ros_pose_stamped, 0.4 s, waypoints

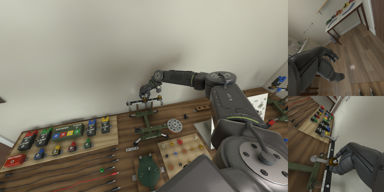R 581 -314 1023, -1 -1 -100, 62 79 -2, 12, tips 12 22 104, 13 57 105, 5 37 61, -8 33 54, -18 33 49. L 469 685 1109, -1 0 -100, 8 -100 0, 44, tips 12 -11 105, 20 -67 105, 6 -68 105, -8 -34 55, -18 -33 50. Base. Head -30 43. Camera 126 -41 1542, 63 -37 -68, -51 -86 0
right_pose: {position: {x: 0.5814, y: -0.3143, z: 1.0225}, orientation: {x: -0.327, y: -0.945, z: 0.007, w: 0.004}}
right_gripper: {position: 0.0122}
right_thumb: {thumb_x: 0.0119, thumb_y: 0.0222, thumb_z: 0.1043}
right_index: {index_x: 0.0130, index_y: 0.0570, index_z: 0.1051}
right_middle: {middle_x: 0.0048, middle_y: 0.0370, middle_z: 0.0608}
right_ring: {ring_x: -0.0083, ring_y: 0.0335, ring_z: 0.0544}
right_little: {little_x: -0.0178, little_y: 0.0327, little_z: 0.0492}
left_pose: {position: {x: 0.4692, y: 0.6853, z: 1.1090}, orientation: {x: -0.999, y: -0.040, z: 0.005, w: 0.001}}
left_gripper: {position: 0.0442}
left_thumb: {thumb_x: 0.0124, thumb_y: -0.0108, thumb_z: 0.1046}
left_index: {index_x: 0.0203, index_y: -0.0672, index_z: 0.1051}
left_middle: {middle_x: 0.0057, middle_y: -0.0679, middle_z: 0.1049}
left_ring: {ring_x: -0.0079, ring_y: -0.0337, ring_z: 0.0551}
left_little: {little_x: -0.0181, little_y: -0.0332, little_z: 0.0498}
base: {forward: 0.0000, left: 0.0000, turn_left: 0.000}
head: {pan: -0.531, tilt: 0.752}

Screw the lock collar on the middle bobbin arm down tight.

right_pose: {position: {x: 0.5806, y: -0.3131, z: 1.0229}, orientation: {x: -0.649, y: -0.761, z: 0.003, w: 0.002}}
right_gripper: {position: 0.0000}
right_thumb: {thumb_x: 0.0140, thumb_y: 0.0395, thumb_z: 0.0992}
right_index: {index_x: 0.0149, index_y: 0.0389, index_z: 0.0990}
right_middle: {middle_x: 0.0049, middle_y: 0.0370, middle_z: 0.0564}
right_ring: {ring_x: -0.0082, ring_y: 0.0334, ring_z: 0.0509}
right_little: {little_x: -0.0167, little_y: 0.0328, little_z: 0.0468}
left_pose: {position: {x: 0.4691, y: 0.6851, z: 1.1091}, orientation: {x: -0.999, y: -0.040, z: 0.005, w: 0.001}}
left_gripper: {position: 0.0444}
left_thumb: {thumb_x: 0.0125, thumb_y: -0.0109, thumb_z: 0.1046}
left_index: {index_x: 0.0203, index_y: -0.0674, index_z: 0.1051}
left_middle: {middle_x: 0.0057, middle_y: -0.0680, middle_z: 0.1048}
left_ring: {ring_x: -0.0079, ring_y: -0.0337, ring_z: 0.0546}
left_little: {little_x: -0.0180, little_y: -0.0333, little_z: 0.0498}
head: {pan: -0.530, tilt: 0.752}
